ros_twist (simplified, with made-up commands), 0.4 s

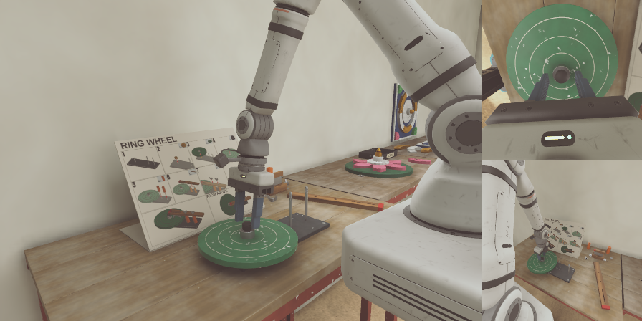R 417 202 82, -1 14 -99, 100 8 0, 48. Base. Camera -136 612 370, 80 -57 -20, -59 -81 -3

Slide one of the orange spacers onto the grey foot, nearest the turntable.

twist: {linear: {x: 0.112, y: -0.123, z: 0.075}, angular: {x: 0.02, y: 0.00, z: -0.04}}
gripper: {position: 0.048}
cmd_vel: {linear: {x: 0.000, y: 0.000}, angular: {z: 0.000}}
